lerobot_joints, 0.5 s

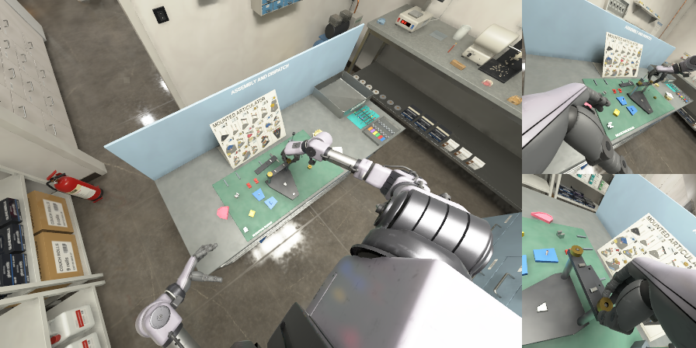R joints -17 46 95 64 -42 -30, 385 -472 150, 2 1 -100, 91 41 2, 19, tips 14 28 124, 22 63 125, 5 61 125, -12 42 56, -28 40 51. L joints -14 6 120 60 -90 8, 297 93 244, -50 -67 -55, -86 47 21, 96, tips 15 12 123, 26 -105 124, 5 -106 125, -16 -106 122, -40 -102 103. Torso joints 752. Base. Head -48 66. Camera 200 -44 962, 27 -30 -91, -74 -67 0
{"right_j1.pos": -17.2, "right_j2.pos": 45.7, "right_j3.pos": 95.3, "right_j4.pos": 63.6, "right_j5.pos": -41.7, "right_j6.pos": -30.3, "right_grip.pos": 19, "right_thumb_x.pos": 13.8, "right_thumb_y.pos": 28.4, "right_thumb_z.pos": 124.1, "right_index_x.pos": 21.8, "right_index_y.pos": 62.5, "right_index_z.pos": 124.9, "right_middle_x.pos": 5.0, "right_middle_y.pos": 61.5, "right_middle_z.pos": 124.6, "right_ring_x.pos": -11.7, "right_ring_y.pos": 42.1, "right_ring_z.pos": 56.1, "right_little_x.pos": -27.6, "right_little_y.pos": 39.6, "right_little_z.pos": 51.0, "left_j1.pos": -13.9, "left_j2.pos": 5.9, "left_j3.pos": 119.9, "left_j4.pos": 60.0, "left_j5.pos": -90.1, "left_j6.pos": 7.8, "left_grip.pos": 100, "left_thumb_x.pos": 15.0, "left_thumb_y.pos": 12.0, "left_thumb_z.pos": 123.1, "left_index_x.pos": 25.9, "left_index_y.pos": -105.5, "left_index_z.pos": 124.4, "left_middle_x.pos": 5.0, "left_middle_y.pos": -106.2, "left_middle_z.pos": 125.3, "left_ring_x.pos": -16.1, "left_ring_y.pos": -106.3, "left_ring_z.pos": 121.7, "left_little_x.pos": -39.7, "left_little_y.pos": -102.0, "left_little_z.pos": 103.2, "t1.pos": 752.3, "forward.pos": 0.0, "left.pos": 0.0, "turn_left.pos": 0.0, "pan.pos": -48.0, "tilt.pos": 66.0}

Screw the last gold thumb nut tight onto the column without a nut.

{"right_j1.pos": -17.7, "right_j2.pos": 26.8, "right_j3.pos": 98.1, "right_j4.pos": -2.7, "right_j5.pos": -49.6, "right_j6.pos": 47.8, "right_grip.pos": 4, "right_thumb_x.pos": 16.5, "right_thumb_y.pos": 45.0, "right_thumb_z.pos": 119.2, "right_index_x.pos": 20.9, "right_index_y.pos": 55.2, "right_index_z.pos": 122.7, "right_middle_x.pos": 5.0, "right_middle_y.pos": 56.0, "right_middle_z.pos": 122.5, "right_ring_x.pos": -11.6, "right_ring_y.pos": 42.1, "right_ring_z.pos": 56.0, "right_little_x.pos": -27.2, "right_little_y.pos": 38.8, "right_little_z.pos": 51.7, "left_j1.pos": -13.9, "left_j2.pos": 5.9, "left_j3.pos": 119.9, "left_j4.pos": 60.0, "left_j5.pos": -90.1, "left_j6.pos": 7.8, "left_grip.pos": 100, "left_thumb_x.pos": 15.0, "left_thumb_y.pos": 11.9, "left_thumb_z.pos": 123.1, "left_index_x.pos": 25.9, "left_index_y.pos": -105.4, "left_index_z.pos": 124.4, "left_middle_x.pos": 5.0, "left_middle_y.pos": -106.2, "left_middle_z.pos": 125.3, "left_ring_x.pos": -16.1, "left_ring_y.pos": -106.3, "left_ring_z.pos": 121.7, "left_little_x.pos": -39.7, "left_little_y.pos": -102.0, "left_little_z.pos": 103.2, "t1.pos": 752.4, "forward.pos": 0.1, "left.pos": -0.1, "turn_left.pos": 0.0, "pan.pos": -48.0, "tilt.pos": 66.0}
